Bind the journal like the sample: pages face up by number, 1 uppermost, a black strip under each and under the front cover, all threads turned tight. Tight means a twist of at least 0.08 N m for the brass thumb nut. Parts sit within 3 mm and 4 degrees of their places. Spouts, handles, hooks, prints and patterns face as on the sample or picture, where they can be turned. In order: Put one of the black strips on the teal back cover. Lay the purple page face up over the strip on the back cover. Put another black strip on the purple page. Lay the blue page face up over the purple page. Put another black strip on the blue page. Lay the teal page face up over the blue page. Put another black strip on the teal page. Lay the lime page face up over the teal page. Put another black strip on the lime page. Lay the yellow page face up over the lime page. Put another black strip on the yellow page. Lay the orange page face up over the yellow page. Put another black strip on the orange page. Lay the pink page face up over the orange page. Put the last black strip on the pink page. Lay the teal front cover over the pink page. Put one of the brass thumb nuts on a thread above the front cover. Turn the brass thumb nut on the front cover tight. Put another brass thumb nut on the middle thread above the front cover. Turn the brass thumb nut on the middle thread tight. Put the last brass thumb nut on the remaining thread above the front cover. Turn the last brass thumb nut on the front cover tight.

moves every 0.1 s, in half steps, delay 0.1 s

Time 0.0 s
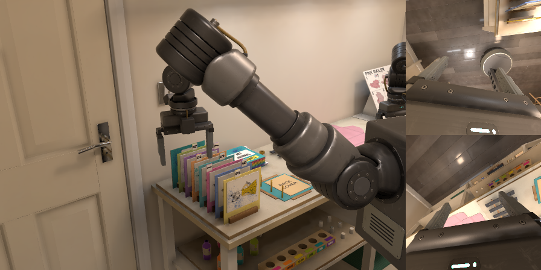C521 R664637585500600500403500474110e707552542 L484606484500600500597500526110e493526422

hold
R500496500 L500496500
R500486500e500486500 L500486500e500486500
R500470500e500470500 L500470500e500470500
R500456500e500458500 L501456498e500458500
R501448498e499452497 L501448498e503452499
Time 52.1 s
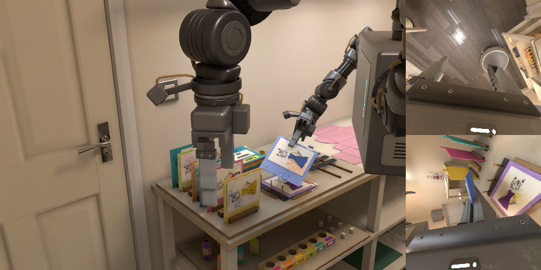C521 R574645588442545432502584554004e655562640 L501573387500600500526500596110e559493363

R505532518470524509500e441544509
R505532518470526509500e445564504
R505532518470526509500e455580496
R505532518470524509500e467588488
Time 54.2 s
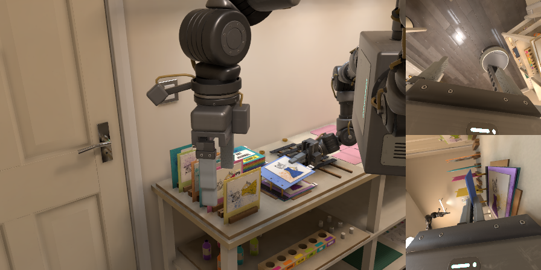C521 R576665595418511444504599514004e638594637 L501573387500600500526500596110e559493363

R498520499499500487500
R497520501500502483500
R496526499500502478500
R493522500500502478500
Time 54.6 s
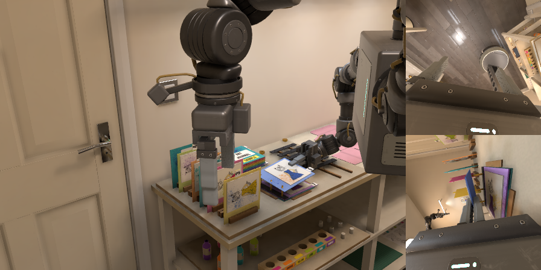C521 R576668595418515444509599513004e639594636 L501573387500600500526500596110e559493363

R497512501499500487500
R498508499500500493500
hold
hold
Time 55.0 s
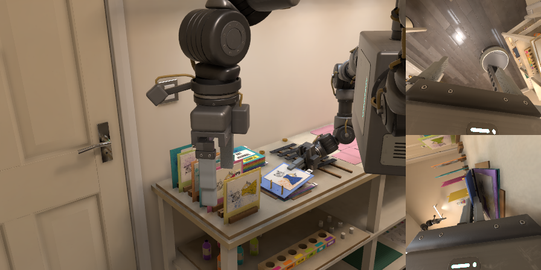C521 R575671595420523445519597513004e638592637 L501573387500600500526500596110e559493363

hold
R500500500500500500540
R500500500500500500540
R500500500500500500540
R500500500500500500532
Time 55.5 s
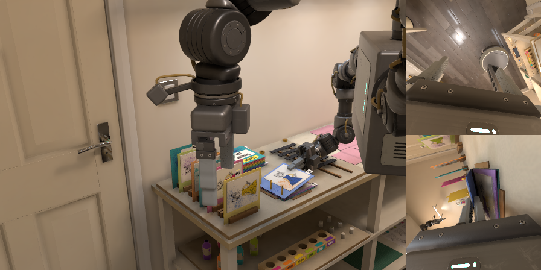C521 R575671595420524445520597513014e638591638 L501573387500600500526500596110e559493363

hold
hold
hold
R505498503
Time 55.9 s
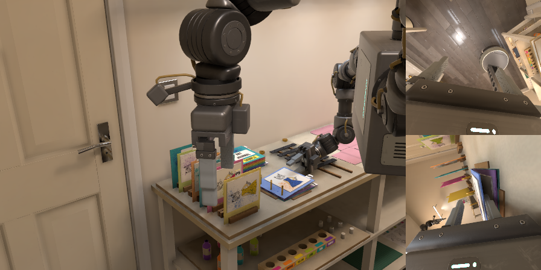C521 R575671595420524445520597513046e638591638 L501573387500600500526500596110e559493363

R512498508
R523496516
R532496521
R538494526
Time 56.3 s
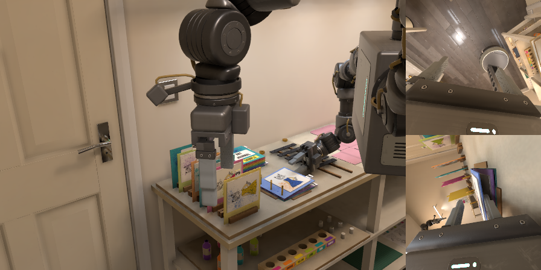C521 R578671597420524445520597513046e639591638 L501573387500600500526500596110e559493363

R540492527
R540486527500502500500
R535480526499504497500
R530476523498508492500
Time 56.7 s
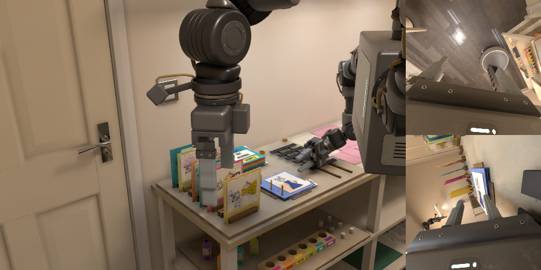C521 R586669603420524445520597513046e643589638 L501573387500600500526500596110e559493363

R525478520497512486485
R519486518496520478500
R517494518495524472500
R515500517496526471500
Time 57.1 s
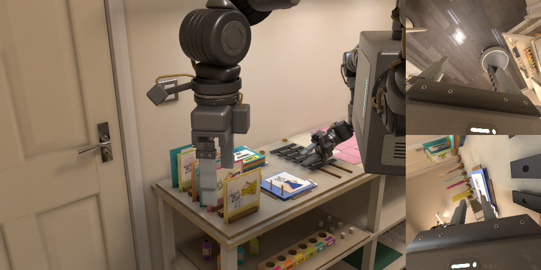C521 R591665607418533454533594508030e647580640 L501573387500600500526500596110e559493363

R516502516496526471500
R516502516494528469500
R518502517494528469500
R518502517496528471500
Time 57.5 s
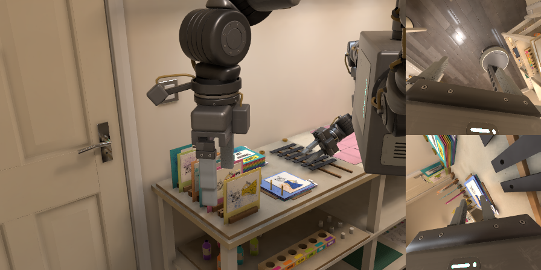C521 R594666610419549468553585496031e651570641 L501573387500600500526500596110e559493363

R518502517496526471500
R518502517494526469500
R519502515494528469500
R522502515494528469500
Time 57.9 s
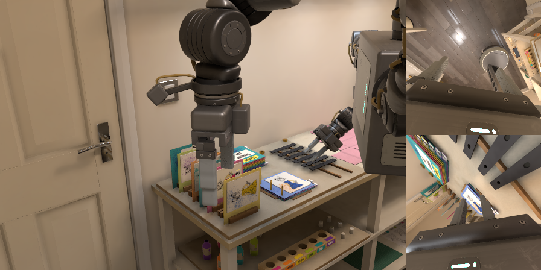C521 R598666614426565481567572482031e654561641 L501573387500600500526500596110e559493363

R520502516496526471500
R520502516496526471500
R520504513494528469500
R520506513494528469500
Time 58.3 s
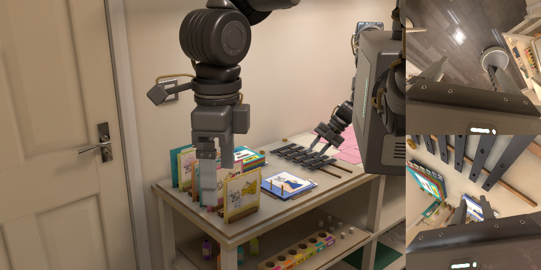C521 R602667617439579492576555465031e656554640 L501573387500600500526500596110e559493363

R522508515494528469500
R522512515494526469500e511486495
R523514513494526469500
R523516513494528469500
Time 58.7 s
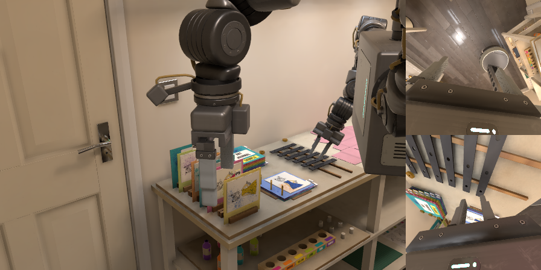C521 R607669620456590499577537448031e658549639 L501573387500600500526500596110e559493363

R524516514494528469500
R523518513494526469500
R524516511494526469500
R522516510497528469500
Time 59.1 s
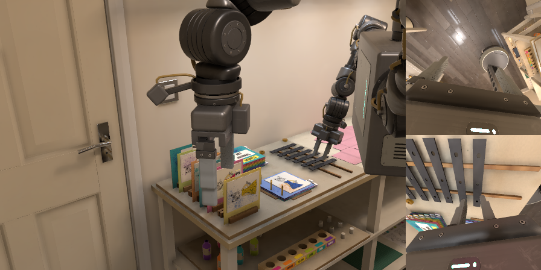C521 R611672622476597501571518432031e657550639 L501573387500600500526500596110e559493364

R522514510496526471500
R519512508495522475500
R517508507497518479500
R511506502497512486500
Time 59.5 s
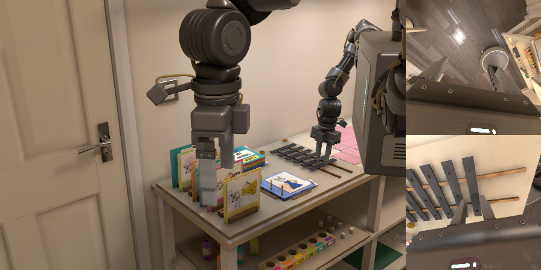C521 R616675624495600501560504420031e654554641 L501573387500600500526500596110e559493363

R506504502
R502502501499502497500
hold
hold
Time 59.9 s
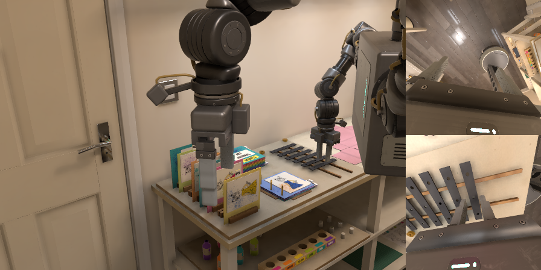C521 R617675625500600500557500418031e652556641 L501573387500600500526500596110e559493364

hold
R500504500
R500510500
R501520498
R500526500
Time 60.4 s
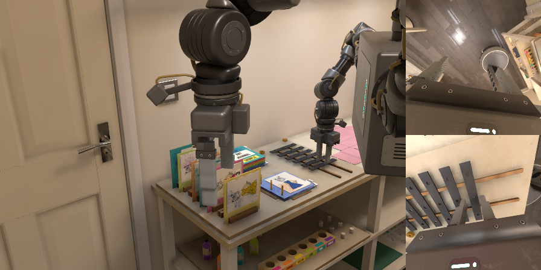C521 R617676625500600500557500418031e652557641 L501573387500600500526500596110e559493364

R502522501
R500514500
hold
hold
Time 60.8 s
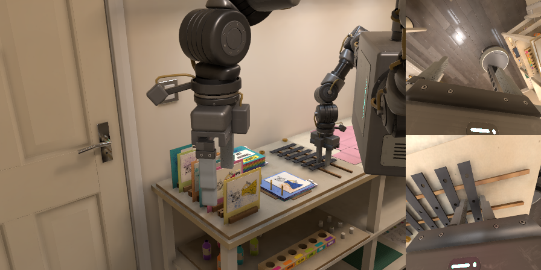C521 R617681625500600500557500418031e650560642 L501573387500600500526500596110e559493364

R502500501500500500469
hold
hold
hold
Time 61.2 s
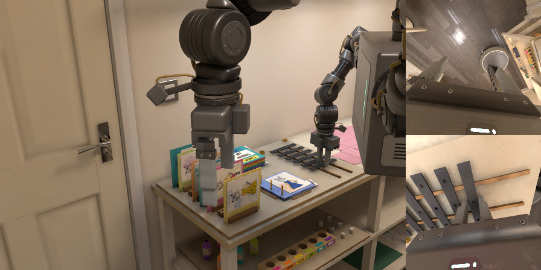C521 R617681625500600500557500418021e650561642 L501573387500600500526500596110e559493364

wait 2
R500490500
R498480499500498500500
R491468492500492500500
R482462483500486500500
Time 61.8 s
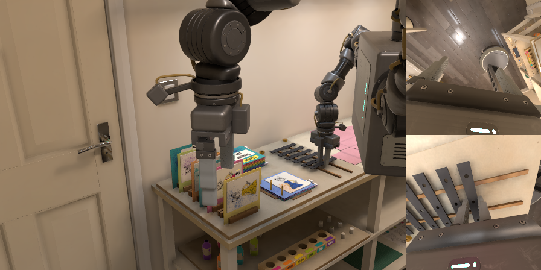C521 R617679625500600500557500418021e651559642 L501573387500600500526500596110e559493364

R467464473501476498500
R456470465502466497500
R449476458502460497500
R447478457502460497500
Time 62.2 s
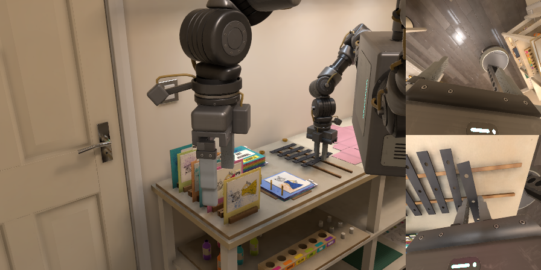C521 R611672620501600501570500429021e650560642 L501573387500600500526500596110e559493364

R447480457502460497500
R447482457502460497500
R449484458502460497500
R447490457502460497500e425550500
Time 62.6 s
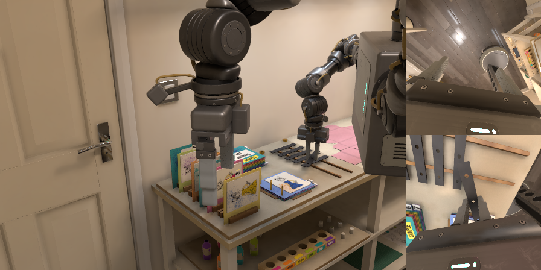C521 R600667611502600503587499452021e640569643 L501573387500600500526500596110e559493364

R447496457502460497500e416544496
R447500457502458497500e408536494
R448502455502458497500e403528490
R447502457502460497500e399518485
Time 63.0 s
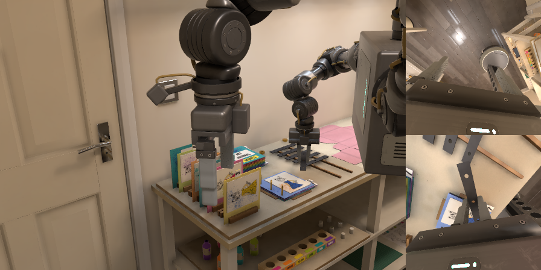C521 R589666602503600505598498479021e624579642 L501573387500600500526500596110e559493363

R447502457502460497500e399508482
R447502457502458497500e398500480
R447502457502458497500e397492474
R447502457501460498500e401486467
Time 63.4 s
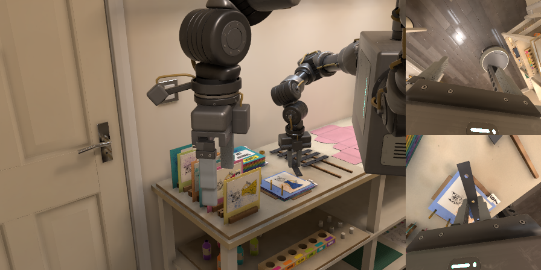C521 R578667593503600507600496508021e603581638 L501573387500600500526500596110e559493363

R448502455501460498500e404482464
R450502457501460498500e408474462
R450502459502462497500e409472456
R452502463502464497500e418470454
